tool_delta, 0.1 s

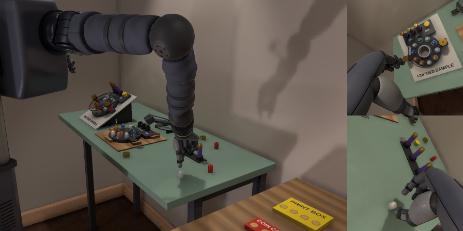R 30 466 1015, 0 100 0, 19 0 98, 15, tips 15 26 124, 15 68 126, 6 43 74, -10 40 66, -21 39 59. L -518 252 1526, 0 100 0, -66 1 -75, 96, tips 15 12 123, 21 -106 124, 4 -106 125, -13 -107 122, -28 -104 102. Base. Camera 526, 0 29 96, 100 -1 0

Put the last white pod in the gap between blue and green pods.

R499496503500500500501t500500500i499500500m500500500r500500500l500500500 L500499500 B500500500
